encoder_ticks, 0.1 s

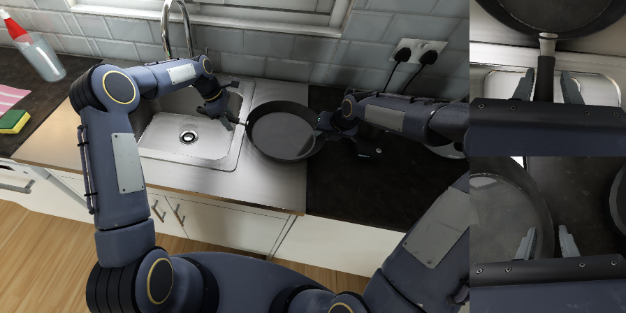R joints 3 40 8 88 -31 35 23, 609 -179 41, 37 13 -92, 0 -99 -13, 34. L joints 10 52 16 65 -7 64 -86, 605 143 38, -1 -44 -90, -100 -1 1, 41. Torso joints 536. Camera 46 15 630, 57 12 -81, 20 -98 0
2079,2505,2135,3044,1692,2442,2307,34,2158,2643,2229,2785,1963,2781,1072,41,536

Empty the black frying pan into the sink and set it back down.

2079,2505,2135,3045,1692,2442,2307,0,2158,2643,2229,2784,1963,2782,1072,1,536
